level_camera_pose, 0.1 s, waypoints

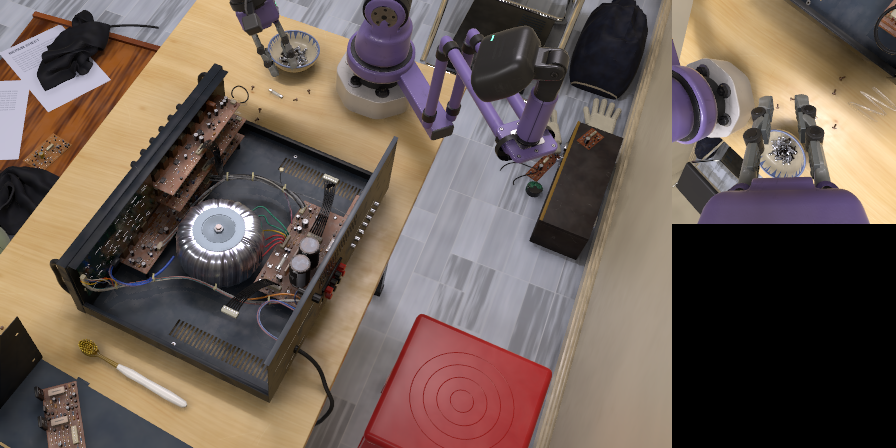R -37 1000 964, 41 85 -32, -91 35 -24, 22. Camera 1105, 5 84 54, 100 -5 0
R491750491541585468409535476022

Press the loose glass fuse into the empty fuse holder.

R485762499536590475442501419022
